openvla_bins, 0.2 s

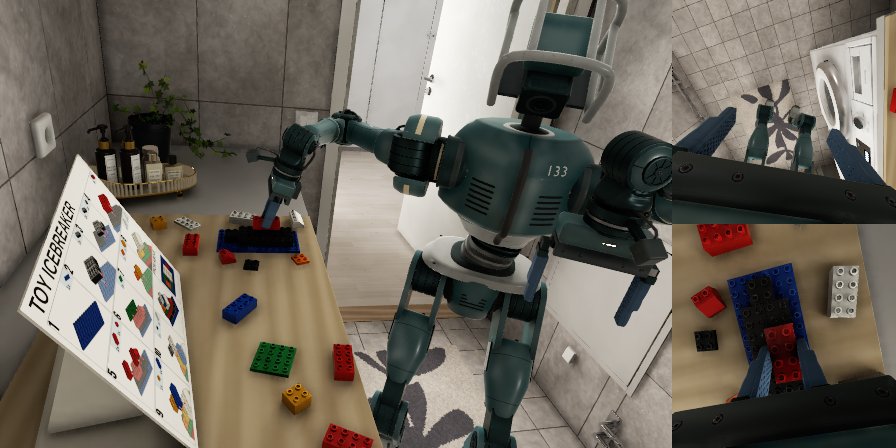R -166 -12 1068, -41 83 37, -16 -47 87, 30. L 333 110 620, -12 88 45, -94 -24 23, 110. Base. Camera 562, 12 -88 -45

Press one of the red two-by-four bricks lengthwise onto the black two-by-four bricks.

128 128 128 128 128 128 52 128 128 128 128 128 128 255 128 128 128
